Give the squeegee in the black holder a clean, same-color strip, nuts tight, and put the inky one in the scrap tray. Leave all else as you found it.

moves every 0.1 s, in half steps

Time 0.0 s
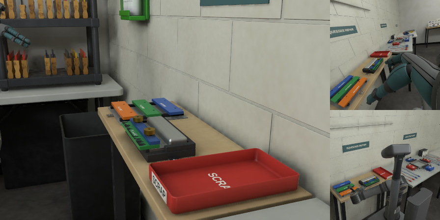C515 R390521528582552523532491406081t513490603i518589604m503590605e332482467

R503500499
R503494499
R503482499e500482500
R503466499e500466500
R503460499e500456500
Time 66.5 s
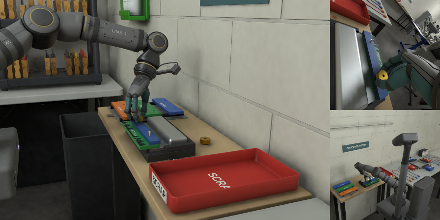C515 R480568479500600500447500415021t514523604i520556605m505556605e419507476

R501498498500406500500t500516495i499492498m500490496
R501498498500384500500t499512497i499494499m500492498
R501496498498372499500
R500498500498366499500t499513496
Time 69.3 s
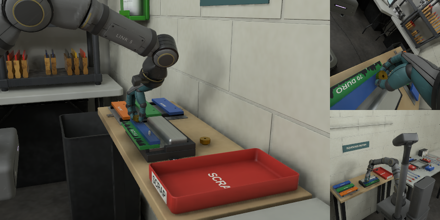C515 R480568479501600500432501573019t514523604i520554604m505555605e433496429

R503498499499364502500
R502498501499366502500
R502498501499398504500
R500498500497440503500
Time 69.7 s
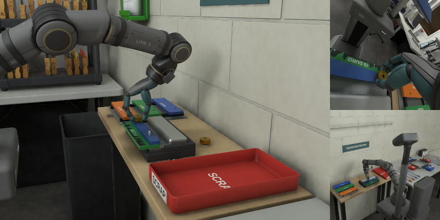C515 R480568479501600501400501509019t514523604i520555604m505556605e440508440

hold
Rt498520493
hold
hold
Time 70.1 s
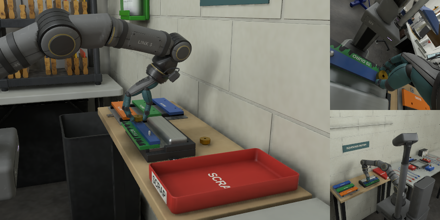C515 R480568479500600500400500498019t513523604i520555604m505556605e440509442

R500498500500506500500t499512497i499495499m500494498
R499498502500516500500t500502500i500499500m500499500
R499498502500536500500t501499500i500501500m500501500
R500500500499560502500t501499500i500501500m500501500
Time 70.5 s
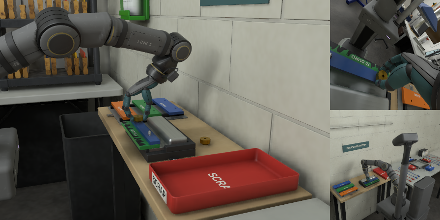C515 R480568479501600500400501505022t513522605i520556605m505557606e440509441

R500500500499594502500t500498500i500502500m500502500
R499500497502622501500t500498500i500502500m500502500
R498498499502642501500t500495500i500506500m500505500
R498498499502650501500i500506500m500504499
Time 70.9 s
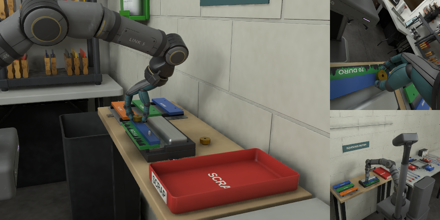C515 R480568479501600500420501560028t513519605i520559605m505560606e436500431

R500498500501652503500i500504500
R501498498501654503500i500500501
R501500496501654503500i500499500
R501500496500652500500i500499500
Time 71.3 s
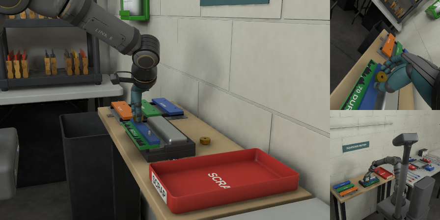C515 R480568480500600500494500600034t513516605i520562605m505563605e421485425

R502502494500646500500
R500502494500640500500
R501500496501620498500
R501498498501596498500
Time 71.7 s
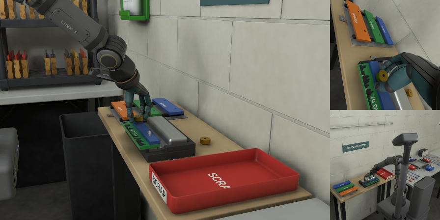C515 R480568479499600499567502575034t513516605i520562605m505563605e407476432

R502496501501578496500
R502496501501568498500
R503496503501566498500
R503496503501568498500e470500559
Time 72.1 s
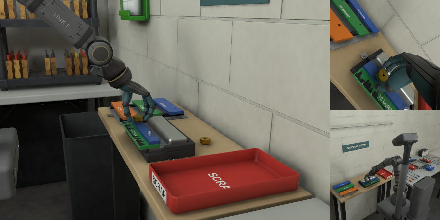C515 R480568479499600499589501545034t513516605i520562605m505563605e400474440

R504496501501570498500
R504496500501572498500
R505496498499574497500
R504496500499594497500
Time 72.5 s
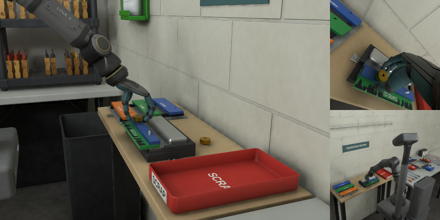C515 R480568479499600500600501508034t513516605i520562605m505563605e396475449

R504496500499618497500
R504496500499638497500
R502498501499648497500
R500500500501652498500
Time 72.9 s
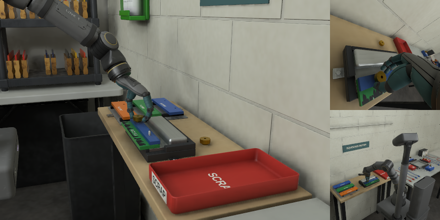C515 R481567479500600500578500437034t513516605i520562605m505563605e397482464

R497502501500652500500
R497502501499652502500
R497504501499650502500
R498502499501650503500
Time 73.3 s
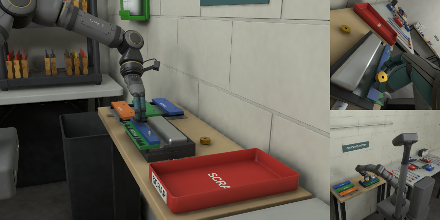C515 R481567479501600500514500401034t513516605i520562605m505563605e408497476

R496502499501646503500
R497500497501612503500
R499498497499566502500
hold
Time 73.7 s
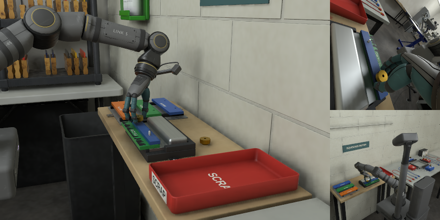C515 R480568479500600500440500420034t513516605i520562605m505563605e421508475

hold
hold
hold
R501500498502498501500t500505500i500496500m500496500
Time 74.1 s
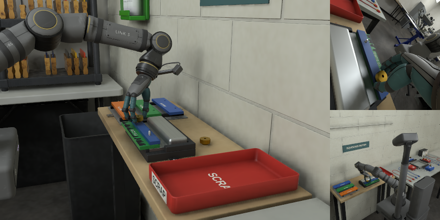C515 R480568479500600499437500422034t513516605i520562605m505563605e422509474

Rt500510500i500490500m500490500
R501500498500494500500t500512500i500489500m500489500
R501498498500490500500t500503499i500499500m500499500
R501498498500482500500t500509497i499499499m500499498
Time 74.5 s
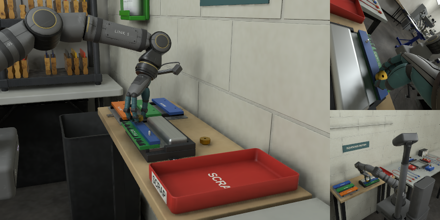C515 R480568479500600500440500420023t513521605i521556606m505557606e422508474

R501500498500470500500t501517494i498495498m500495497
R501500498500452500500t501521493i498492497m500492496
R499498497500430500500t501519494i499491497
R501498498500406500500t501520494i499489497m500490497
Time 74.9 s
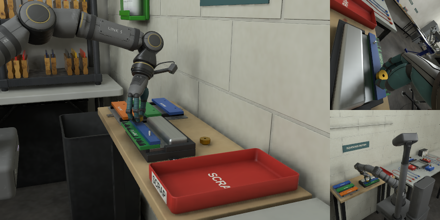C515 R480568479500600500465500406020t513523604i520556605m505557604e417505476

R501498498500384500500
R501498498500372500500t500514496i499493498m500494498
R500498500500366500500
R500498500498364499500
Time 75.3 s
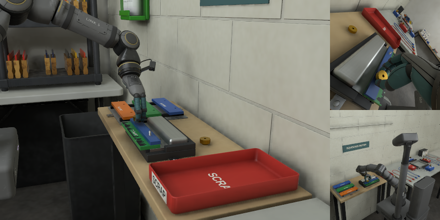C515 R481568479500600500534500406021t513523604i520556605m505556605e404493474

R500498500500362500500t501516495i499493498m500493498
R500498500500362500500t501518494i499492498m500492497
R500498500500362500500t501521493i499491497m500491497
R500500500500362500500
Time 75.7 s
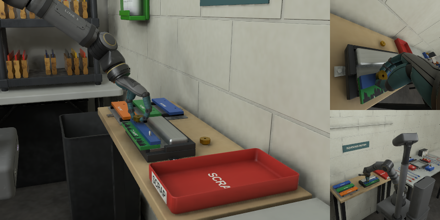C515 R480568479499600500586500449020t513523604i520555605m505556605e396480462

R499500502502366501500
R499500502503386499500
R499498502501408498500
R502498501501424498500
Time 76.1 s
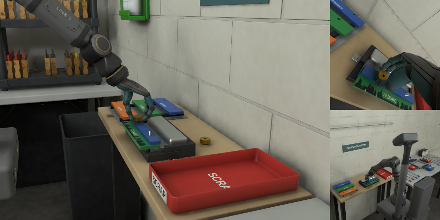C515 R480568479499600500598501519020t512524604i520556605m505556605e397475447

R502498501501432498500t502519494i499491498
R503498499501434498500e529500445
R503498499501434498500t503520493i499490498
R502498501501432498500t502520493
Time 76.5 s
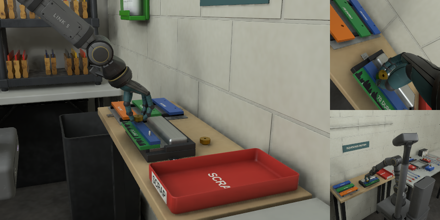C515 R480568479499600499585501553020t513524604i520556605m505556605e401474438

R502498501501428498500i498490497
R502498501502412501500
R502498501502392501500
R502498501502374501500t501518494i499491497
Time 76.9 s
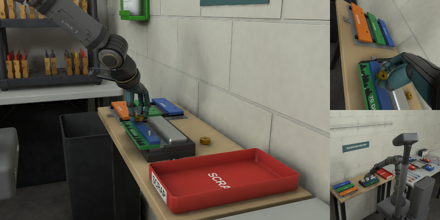C515 R480568479499600499548501587020t513523604i520556605m505556605e409477430

R502498501503366499500t501516495i499492498m500493498
R502498501503362499500t501519494i499491497m500492497
R501498498502362501500t502522493
R501498498500362500500
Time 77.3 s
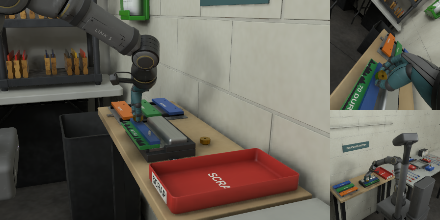C515 R480568479500600500483500599020t514522605i520555605m505555605e423486425

R501498498500362500500
R501500498498362499500t501521493
R501500498498364499500
R501500498498364499500
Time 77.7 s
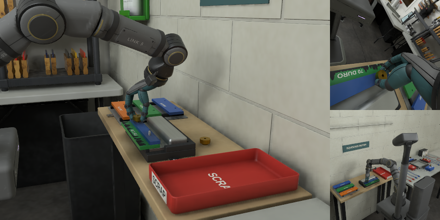C515 R480568479500600501419500559020t514523604i520556605m506556605e436500431

R500500500498366499500
R500498500497398501500
R500498500496440500500
hold
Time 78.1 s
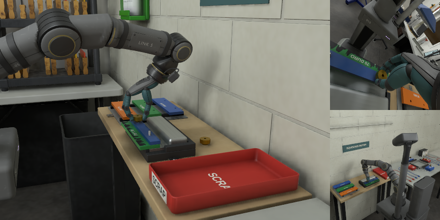C515 R480568479499600501400499501020t514524604i520556605m506556605e441510441

Rt499515495i499492498m499494498
Rt499514496i499493498
R499498497500498500500
hold
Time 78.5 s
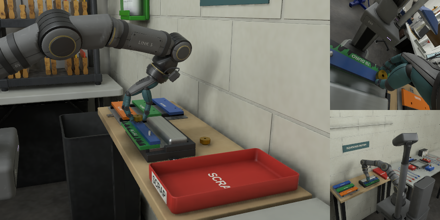C515 R480568479500600500400500499020t514523604i520556605m505556605e441510442

hold
R500498500
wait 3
R500498500500506500500t499509498i499496499m500497499
R500498500500514500500t500501500i500499500m500499500
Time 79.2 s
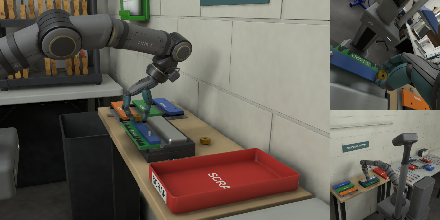C515 R480568479500600500400500499021t513523604i520556605m505556605e441510442

R500498500500536500500t500499500i500501500m500501500
R500500500500560500500t500499500i500502500m500501500
R499500497500594500500t500498500i500502500m500502500
R498500499500620500500t500498500i500503500m500503500
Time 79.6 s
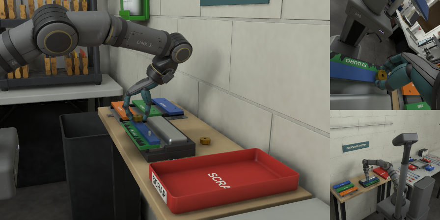C515 R480568479500600500404500527025t513521605i520558605m505558605e440506437

R498498499500640500500t500495500i500504500m500505500e444412430
R500498500500648500500i500503500
R501498498502652501500t500497500m501502500
R501498496502654501500
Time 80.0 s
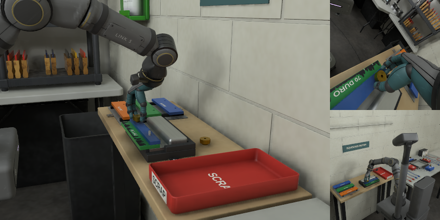C515 R480568480500600500452501588033t513517605i520562605m505562605e430492427

R501500496502654501500
R500500496500652500500
R500500496500646500500
R500500494498640499500
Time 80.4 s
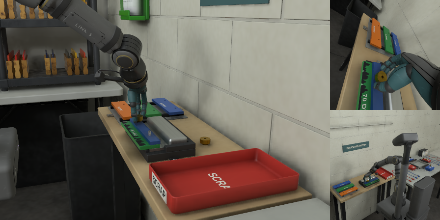C515 R480568480499600500535501594033t513516605i520562605m506562605e413479428

R501500496501620498500
R503498499501598498500
R504496501501578496500
R504496501501570498500
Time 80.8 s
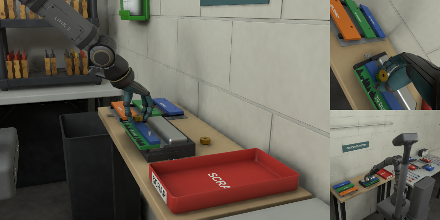C515 R480568479499600499582501557033t513516605i520562605m506562605e403475436

R501496503503566499500
R501496503503568499500e469500555
R504496501501570498500
R504498500499572497500
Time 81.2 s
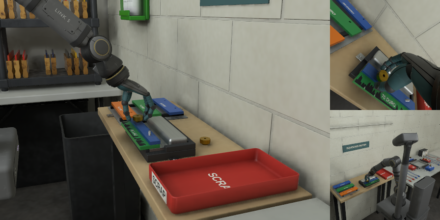C515 R479568479499600500597501523033t513516605i520562605m506562605e398474445

R507496499499574497500
R507496499499594497500
R505496498499618497500
R503498499499638497500
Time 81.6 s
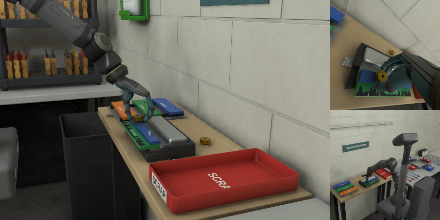C515 R480568479499600500596501474033t513516605i520562605m506562605e395477456

R502498501499648497500
R500500500498652499500
R497502501500652500500
R496502500500650500500
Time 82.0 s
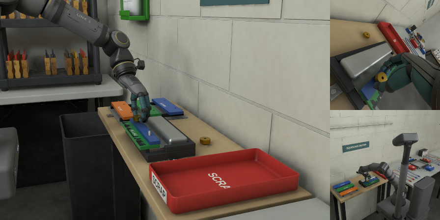C515 R481567479501600500544500410033t513516605i520562605m506562605e401489471

R496502500500650500500
R498502499501650503500
R498502499501648503500
R499500497501612503500
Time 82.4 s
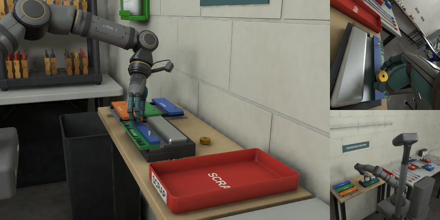C515 R481568479501600500472500404033t513516605i520562605m506562605e416504476

R499498497501566503500
hold
hold
hold
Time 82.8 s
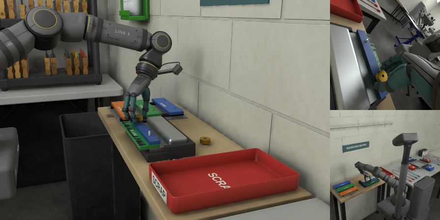C515 R480568479500600500437500422033t513516605i520562605m506562605e422508474

hold
R501500498500498500500t500506500i500496500m500496500
R499500497500496500500t500512500i500490500m500490500
R499500497500494500500t500504499i500499500m500499500
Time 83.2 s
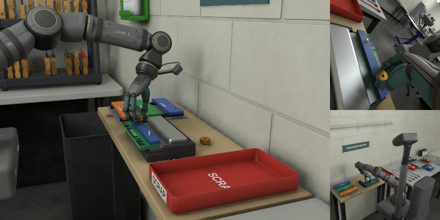C515 R480568479500600500438500422025t513521605i520558605m506559605e422508474

R499498497500490500500t500509497i499496499m500496498
R501498498500482500500t501516495i498494498m499493497
R501498498500470500500t502521493i498490497m499490496
R501498498500452500500
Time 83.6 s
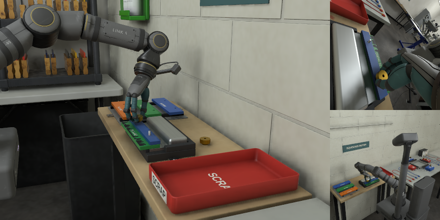C515 R480568479500600500447500415020t514524604i519556605m505557605e420507475

R501498498500432500500t501514496i500494498m500494498
R501498498500406500500t499513496i500494499
R501496498500384500500m501493498
R500496500498370499500i499496499
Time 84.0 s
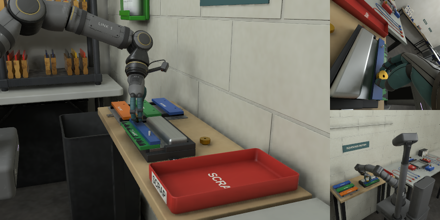C515 R480568479500600501497501400019t514524604i520555605m505557605e411499476

R498498499498366499500
R498498499500364500500
R498498499500362500500t499515495i499495498m500492497
R500498500500362500500t499517494i499494498m499491497
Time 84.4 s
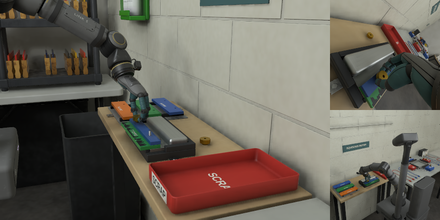C515 R480568479500600500560500420019t514524604i520555604m506557605e399486469

R500498500500362500500t499519493i499493498
R500498500500364500500
R498500499502368501500
R499498497502386501500m501491497
